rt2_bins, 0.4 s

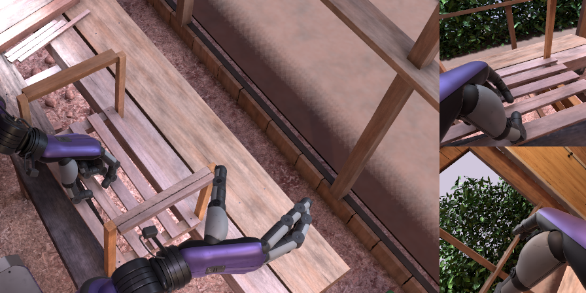R 763 -370 507, 86 50 0, 50 -86 4, 168, tips 26 -19 216, 37 182 218, 7 183 219, -22 184 213, -49 181 180. L 579 49 45, 7 -44 -90, -100 -3 -7, 15, tips 32 -55 194, 30 -114 198, 11 -79 110, -17 -75 99, -39 -73 89. Camera 176 -742 1644, 42 37 -83, 79 -59 13

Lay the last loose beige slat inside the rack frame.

0 128 128 128 128 128 128 0 128 128 128 128 128 128 128 128 128 128 128 128 128 128 128 127 128 131 128 128 128 226 127 131 129 128 127 128 128 128 128 128 128 128 127 128 128
